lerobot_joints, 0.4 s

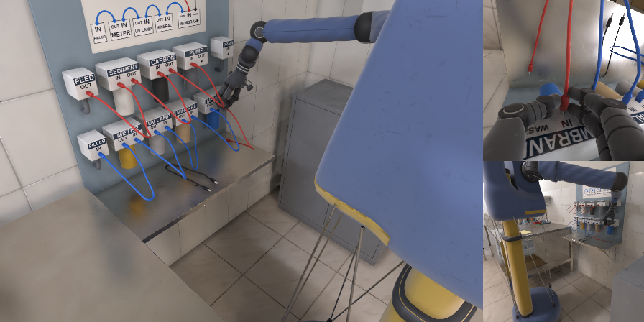R joints 72 43 -83 83 -60 -3 28, 913 -229 987, 21 36 -91, -15 93 33, 7, tips 0 -14 176, 15 14 178, -15 16 178. Torso joints 896. Base. Camera -124 678 1644, 58 -58 -57, -69 -73 4
{"j1.pos": 72.3, "j2.pos": 43.5, "j3.pos": -82.9, "j4.pos": 82.9, "j5.pos": -60.2, "j6.pos": -2.8, "j7.pos": 28.3, "grip.pos": 5, "thumb_x.pos": 0.0, "thumb_y.pos": -14.4, "thumb_z.pos": 176.1, "index_x.pos": 15.2, "index_y.pos": 13.8, "index_z.pos": 177.9, "middle_x.pos": -15.2, "middle_y.pos": 16.3, "middle_z.pos": 178.3, "t1.pos": 896.3, "forward.pos": 0.0, "left.pos": 0.0, "turn_left.pos": 0.0}

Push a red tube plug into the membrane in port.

{"j1.pos": 72.4, "j2.pos": 43.1, "j3.pos": -82.9, "j4.pos": 82.2, "j5.pos": -60.2, "j6.pos": -2.7, "j7.pos": 28.1, "grip.pos": 0, "thumb_x.pos": 0.0, "thumb_y.pos": -0.4, "thumb_z.pos": 170.0, "index_x.pos": 15.2, "index_y.pos": 2.6, "index_z.pos": 173.7, "middle_x.pos": -15.2, "middle_y.pos": 4.6, "middle_z.pos": 174.0, "t1.pos": 896.3, "forward.pos": 0.0, "left.pos": 0.0, "turn_left.pos": 0.0}
